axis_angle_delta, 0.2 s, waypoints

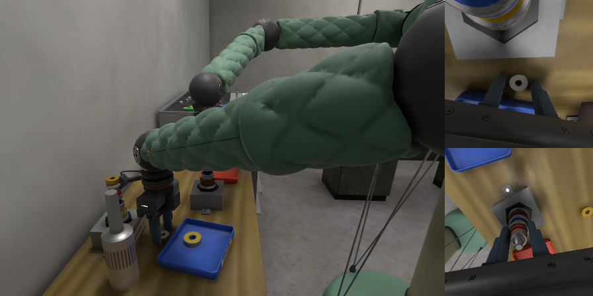R 665 342 120, 0 0 -100, 100 3 0, 30. L 708 521 12, 0 0 -100, 3 -100 0, 42. Camera 402 959 414, 31 -89 -34, -94 -34 1

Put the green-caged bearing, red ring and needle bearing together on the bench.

right position: 0.1 0.0 6.0; rotation: -0.12 0.79 -0.60 0.3; gripper: 0.0
left position: 0.0 0.0 0.2; rotation: -0.37 0.92 0.16 0.2
